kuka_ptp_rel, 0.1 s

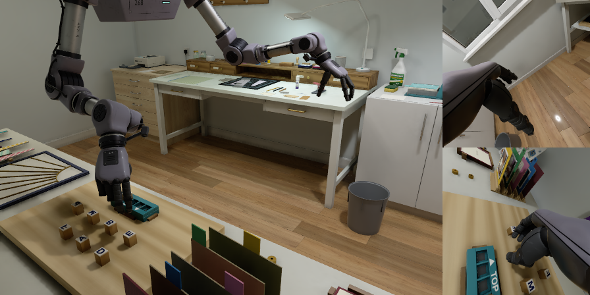R joints -11 19 96 -10 -57 51, 406 -442 98, 1 0 -100, 77 -63 0, 33, tips 15 23 125, 23 71 125, 5 71 125, -11 40 66, -27 37 59. L joints 21 21 81 23 -66 -4, 592 425 208, 0 0 -100, -100 0 0, 96, tips 15 12 123, 26 -105 124, 5 -106 125, -16 -106 122, -40 -102 103. Torso joints 708. Base. Camera 1030 -847 530, -57 72 -38, 79 61 -3

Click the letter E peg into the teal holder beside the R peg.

R: PTP_REL {A1 1.75, A2 2.63, A3 -2.35, A4 8.48, A5 3.18, A6 -10.75}
R: GRIP(33.4)
